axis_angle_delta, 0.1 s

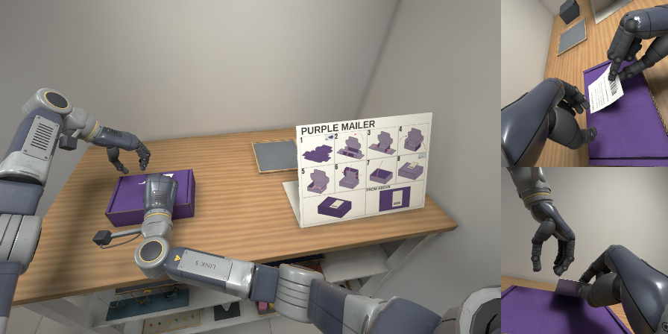R 590 181 127, 83 26 -50, 56 -26 79, 0, tips 15 41 123, 17 51 125, 6 45 63, -10 43 56, -22 42 51. L 656 247 134, -1 3 -100, -30 95 3, 31, tips 15 -24 124, 21 -70 125, 4 -70 125, -12 -70 122, -28 -73 109. Base. Head -10 42. Camera 117 -13 577, 73 -13 -67, -17 -98 0

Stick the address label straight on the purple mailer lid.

right position: -0.9 0.1 -1.3; rotation: 0.15 0.99 -0.04 1.6; thumb: 0.6 1.2 -0.4; index: 0.2 -1.2 -0.5; middle: 0.0 0.0 0.0; ring: 0.0 -0.1 0.0; little: 0.0 0.0 0.0
left position: 0.1 -3.2 -1.3; rotation: -0.48 -0.87 0.07 0.3; gripper: 3.2; thumb: 0.0 0.0 0.0; index: 0.0 0.0 0.0; middle: 0.0 -0.1 0.0; ring: 0.0 0.0 0.0; little: 0.0 0.0 0.0
base: 0.0 0.0 0.0
head: 0.1 0.0
